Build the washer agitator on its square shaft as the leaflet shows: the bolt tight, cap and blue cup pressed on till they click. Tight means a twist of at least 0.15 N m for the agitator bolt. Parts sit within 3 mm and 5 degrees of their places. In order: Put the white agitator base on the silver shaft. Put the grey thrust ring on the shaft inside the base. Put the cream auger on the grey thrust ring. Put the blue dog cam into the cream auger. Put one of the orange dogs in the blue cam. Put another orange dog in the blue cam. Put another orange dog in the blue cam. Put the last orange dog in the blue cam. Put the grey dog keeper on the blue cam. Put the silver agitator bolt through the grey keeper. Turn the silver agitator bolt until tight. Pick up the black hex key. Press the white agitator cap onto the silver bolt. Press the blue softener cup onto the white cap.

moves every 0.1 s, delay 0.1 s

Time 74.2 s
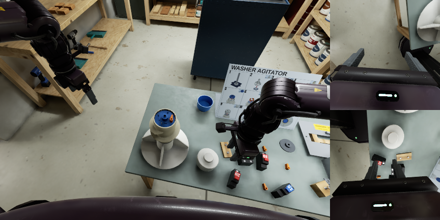C555 R564642298497600492505508600039e620539270 L421615348500600500584500446110e390522283

R550528476503497499500e522529443
R549529476503496499500e515523441
R549528476503496499500e508515445
R549528476503497499500e503509451
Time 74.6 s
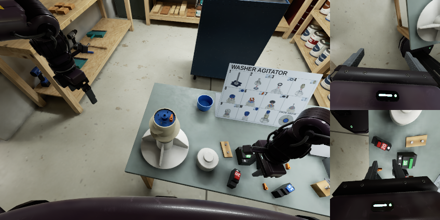C554 R586654288498600496499504600039e630551243 L421614348500600500584500446110e390522283

R547527478503497499500e501503460
R542527480502497499500e500499474
R530529486502498499500e500498493
R516529492e501500509
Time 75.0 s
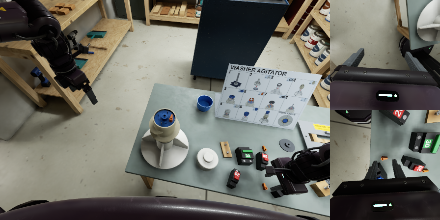C554 R606668279499600499495501600039e630554225 L421614348500600500584500446110e390522283

R506524497501499499500
R501518499
R499509500
hold
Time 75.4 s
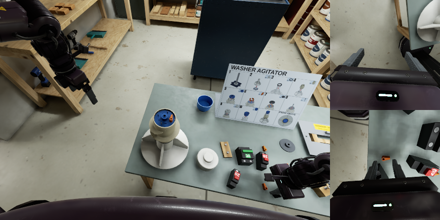C554 R609678277500600500494500600039e631554229 L421614348500600500584500446110e390522283

hold
hold
hold
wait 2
R498499500
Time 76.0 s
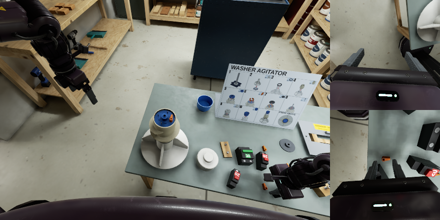C554 R609678277500600500494500600039e631554230 L421614348500600500584500446110e390522283

hold
hold
R500499499500500500496
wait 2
R500505500
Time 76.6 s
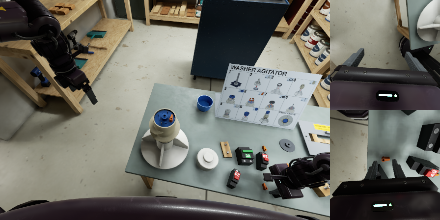C554 R608678278500600500494500600039e631554230 L421614348500600500584500446110e390522283

R501513501
R501516500
R500513500
R500508499
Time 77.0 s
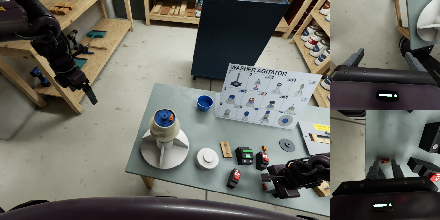C554 R609683278500600500494500600035e631556234 L421614348500600500584500446110e390522283

R500503499
hold
hold
R499499499500500500465
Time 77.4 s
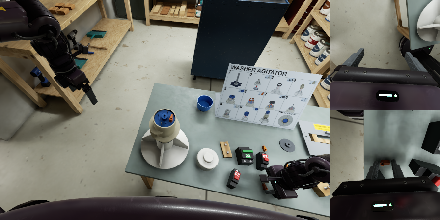C554 R609685278500600500494500600035e631556236 L421614348500600500584500446110e390522283

hold
R500499500
hold
hold
hold
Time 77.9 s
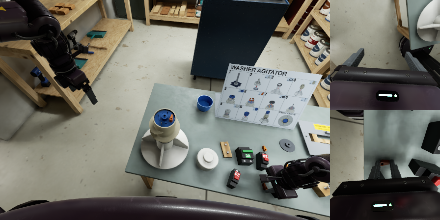C554 R609685278500600500494500600025e631556236 L421614348500600500584500446110e390522283

hold
R499488499
R497471500
R487461505500496500500
R471460511500490500500
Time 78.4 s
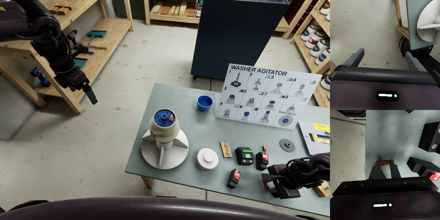C554 R608679278500600500494500600025e631555231 L421614348500600500584500446110e390522283

R459462517500486500500
R453465520500483500500
R450466521499482500500
R449466521499482500500
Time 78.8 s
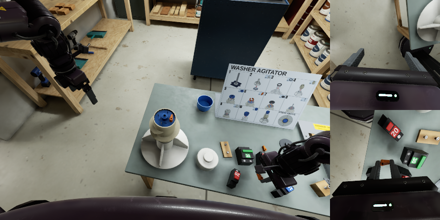C554 R593662285500600501475499597025e631554234 L421614348500600500584500446110e390522283

R450466520500483500500
R450465520500483500500
R450465520500482500500e481492558
R449466521500482500500e473478560 Le502499502
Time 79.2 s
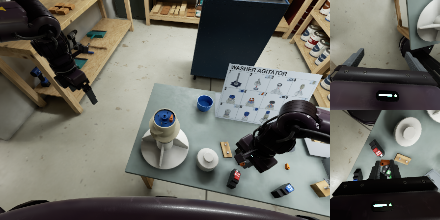C554 R570647295500600500450500586025e627554255 L421614348500600500584500446110e390522283

R450466521500483500500e466463558
R450466520500483500500e459452551
R451466520500483500500e454450541
R451465520500482501500e451453531
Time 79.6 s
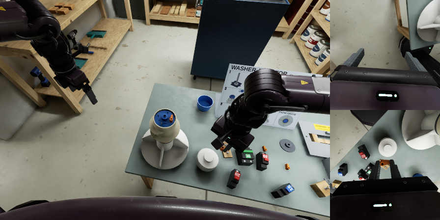C555 R548632304500600500428500570025e613539280 L421614348500600500584500446110e390522282

R451465520500482501500e453463524
R451466520500483501500e455474520
R452468519500483501500e455481517
R454469519500484500500e454473509
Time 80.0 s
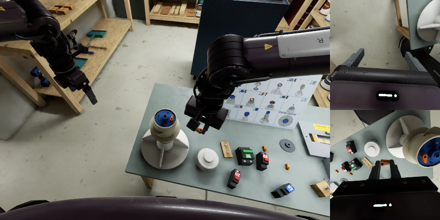C554 R526617314500600500412500548025e592522291 L421614348500600500584500446110e391522283

R459477517500486500500e455477506
R464489514501488501500e462491507
R475502510501490501500
R489512505500493501500
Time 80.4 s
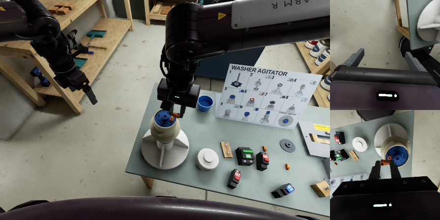C555 R508607322500600500404500527025e574513295 L421615348500600500584500446110e391522282

R498513501500496501500
R501506500
hold
hold
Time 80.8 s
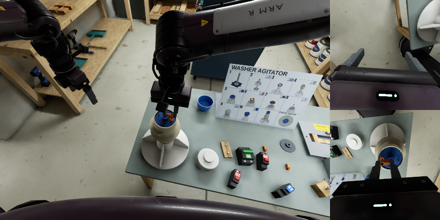C555 R504611323500600500402500520025e570516297 L421614347500600500584500446110e391522282

hold
hold
hold
hold
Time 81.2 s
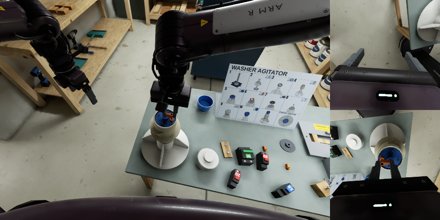C555 R504611324500600500402500520025e570516297 L421614348500600500584500446110e391522282

hold
R503499498
hold
R502500498
hold
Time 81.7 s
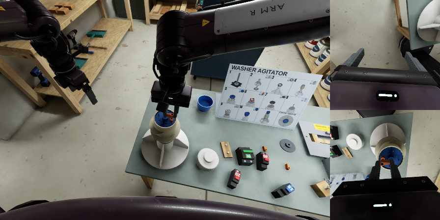C555 R504611323500600500402500520025e570515297 L421614348500600500584500446110e391522282

hold
R497501509
R494503519
R494506520500499500500
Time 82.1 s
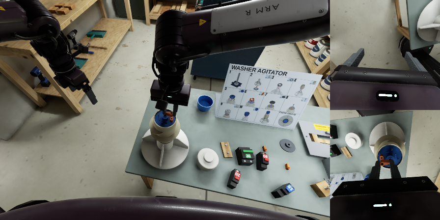C554 R503612327500600500402500520025e569516298 L421614348500600500584500446110e391522283

R495507516
R497507508
R500507502
R502508500
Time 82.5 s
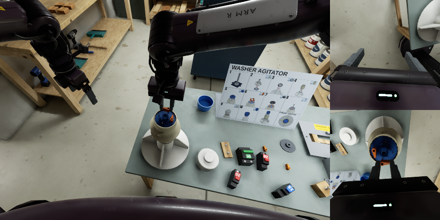C555 R501615332500600500402500519025e564518299 L421615347500600500584500446110e391522282

R502508499
R501507499
R500506499
R500504498
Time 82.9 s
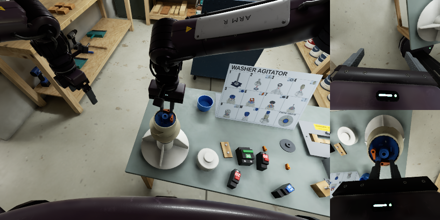C555 R501619333500600500402500519025e564520300 L421614347500600500584500446110e391522282

R501501498
hold
hold
R501500499500500500517
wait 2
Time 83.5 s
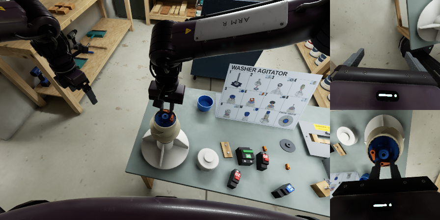C555 R501619333500600500402500519025e563521301 L421614347500600500584500446110e391522282

hold
hold
R501499498
R501496498
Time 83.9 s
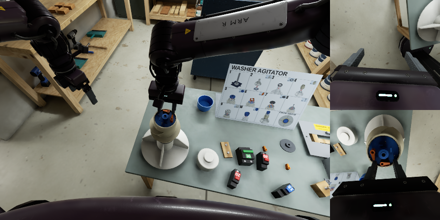C555 R501620333500600500402500519042e563521301 L421614347500600500584500446110e391522282

R501482499
R504467498e502482491
R517461495500503500500e513478487
R531466491500506500500
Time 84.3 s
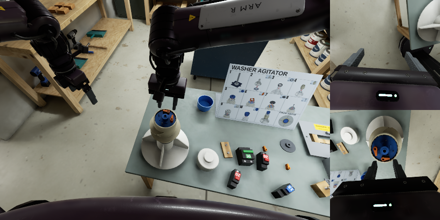C555 R503610332500600500402500520042e565517298 L421614347500600500584500446110e391522282

R544489488500510500500
R554512487500515500500
R557524487499517500500
R555526486499517500500e542514486
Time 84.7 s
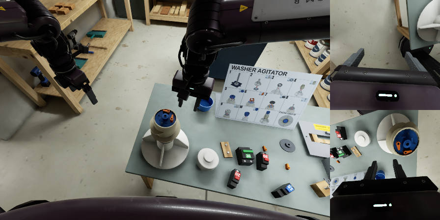C554 R523608328499600500407499538042e582514293 L421614348500600500584500446110e391522283

R554526485500517499500
R554525485501517499500
R555525485500517500500
R555525486500517500500
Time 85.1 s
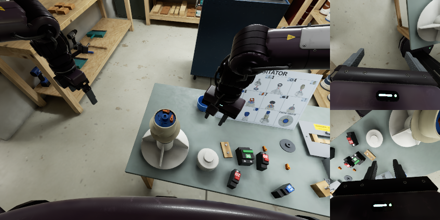C555 R547620322500600500420500561042e602521284 L421614347500600500584500446110e391522282

R555526487500517500500e532518472
R554526487500517500500e531523469
R554526486500517499500e529529467
R555526485500517499500e526532464
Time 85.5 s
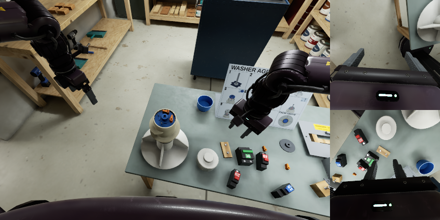C555 R571632316499600500439500580042e618531270 L421615348500600500584500446110e390522283

R554525486500517500500e521532464
R554525487500517500500e516528465
R555526486500517499500e512525467
R554525486500517499500
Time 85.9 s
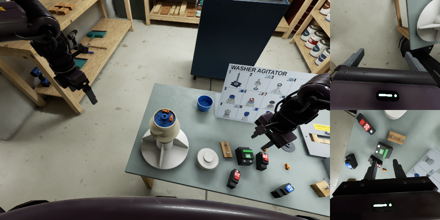C554 R595644310499600500462500593042e628545253 L421614348500600500584500446110e390522283

R554525486500517499500
R553525487501517499500
R553525486501517499500
R553525486500517500500
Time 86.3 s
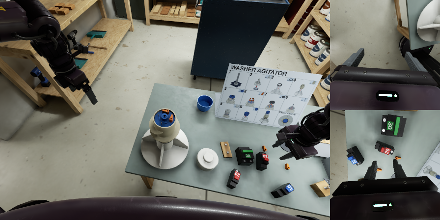C554 R619655304500600500488500599042e630552240 L421614348500600500584500446110e390522283

R551524487500517500500
R545524489501515499500
R532526492501510499500
R519528495500505500500e497508517
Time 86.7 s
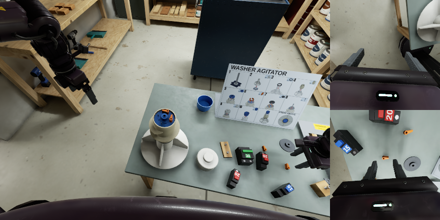C554 R641667299500600500512500599042e630553239 L421614348500600500584500446110e390522283

R508524498500502500500e496509515
R501518499
R498509499
R498502499
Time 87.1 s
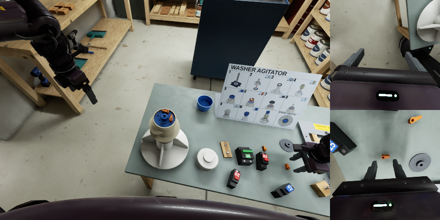C554 R644677298500600499515501599042e629557245 L421614348500600500584500446110e390522283

hold
hold
hold
hold
R498498500
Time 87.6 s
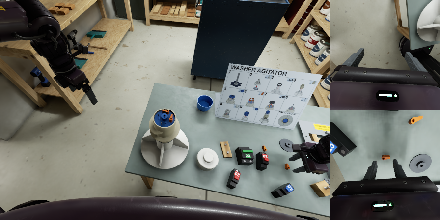C554 R644678298500600500515500599042e629557245 L421614348500600500584500446110e390522283

R497498500
hold
hold
R499508500
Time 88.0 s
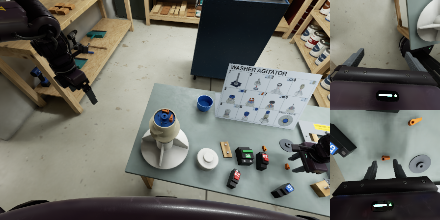C554 R643677299500600500515500599042e629557245 L421614348500600500584500446110e390522283

R499517501
R499517500
R500512499
R499506499
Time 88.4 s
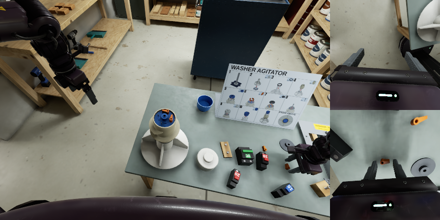C554 R643683299500600500515500599042e628559249 L421614348500600500584500446110e390522283

hold
hold
hold
R500499500500500499460
R500499500500500500460
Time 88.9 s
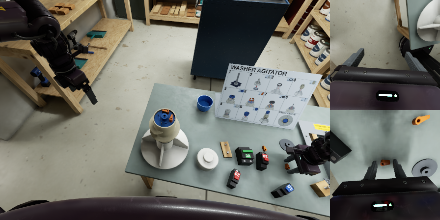C554 R643685299500600500515500599042e628560250 L421614348500600500584500446110e390522283

R499499499500500500460
hold
hold
R499499499500500500470
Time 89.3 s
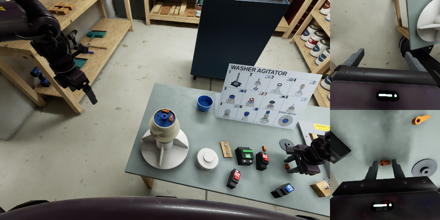C554 R643685299500600500515500599038e628560250 L421614348500600500584500446110e390522283

hold
hold
R499496499
R498481500
R495466501501499500500
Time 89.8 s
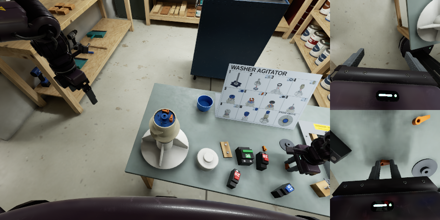C554 R643685299500600500515500599025e628560250 L421614348500600500584500446110e390522283

R485465501500492500500
R474471503500484500500
R461473507500476500500
R450473508499470500500
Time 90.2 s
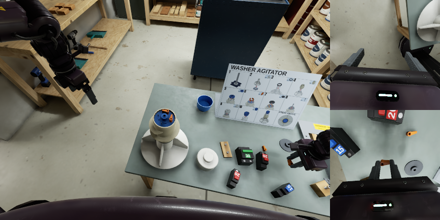C554 R639672300500600500506500600025e630555241 L421614348500600500584500446110e390522283

R444471509499466500500
R443471509500465500500
R443471510500465500500
R443471510500465500500e497494526
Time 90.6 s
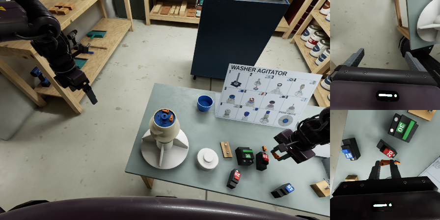C554 R614658305501600500454500589025e630554241 L421614348500600500584500446110e390522283

R442471509499465500500e495492531
R442470509499465500500e491491536
R443471509499465501500e488491539
R443471510500465501500e484486542
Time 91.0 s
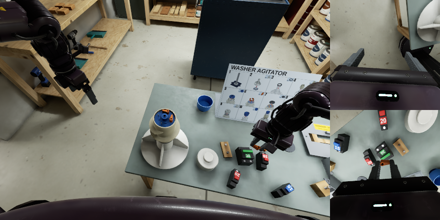C554 R588646309501600500414501551025e628551253 L421615348500600500584500446110e390522283

R442471509500465500500e477476547
R442471509500465500500e471466547
R443470509500465500500e464463544
R443470509499465500500e460465540
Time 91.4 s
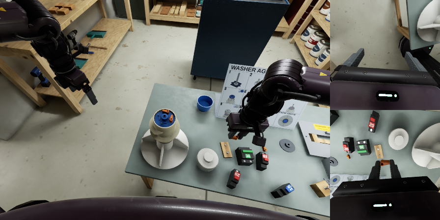C555 R563633314501600501400501499025e618540272 L421615348500600500584500446110e390522283

R444471509499465500500e456464534
R444471510500465501500e454468528
R444471510500465501500e453475524
R444471509500466500500
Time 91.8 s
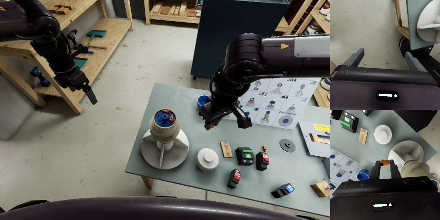C555 R538620319501600500415501447025e600524287 L421614348500600500584500446110e391522282

R445472508500467500500
R449476508500468501500
R456487507500472501500
R464498506500477500500
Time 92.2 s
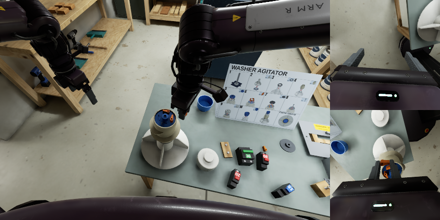C555 R513608323501600500453501412025e579516295 L421614348500600500584500446110e391522282

R478509503500483500500
R491515501500488501500
R499510500
R502503498
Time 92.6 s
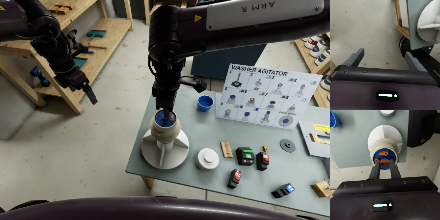C555 R502611325501600500480500402025e568516298 L421614348500600500584500446110e391522282

R502500498501500500500
hold
R500499499500500500500
hold
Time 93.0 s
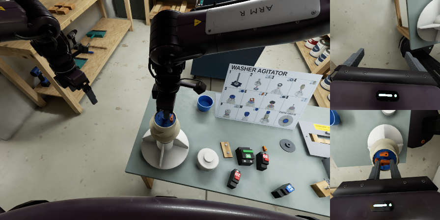C555 R502612325501600501481501402025e567517298 L421614347500600500584500446110e391522282

R499500499
R489502501
R478504504500499500500
R479507504
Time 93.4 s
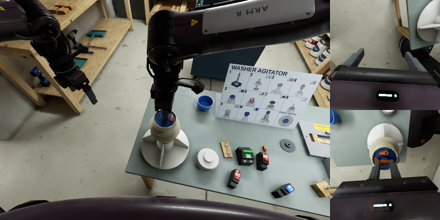C555 R500612325501600500481500402025e565517299 L421614348500600500584500446110e391522282

R486509502
R495510500e492504502
R501509499
R502509498
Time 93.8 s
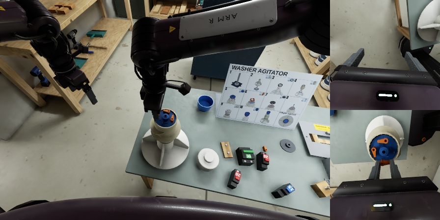C555 R493616327501600500481500402025e558520300 L421615347500600500584500446110e391522282

R501508498
R500505499
hold
hold
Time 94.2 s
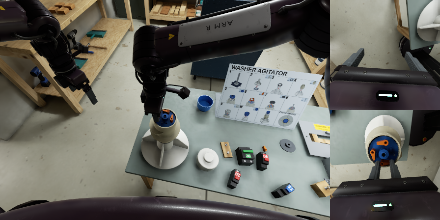C555 R493619327501600500481500402025e557521301 L421614348500600500584500446110e391522282

hold
R502500499500500501517
hold
hold
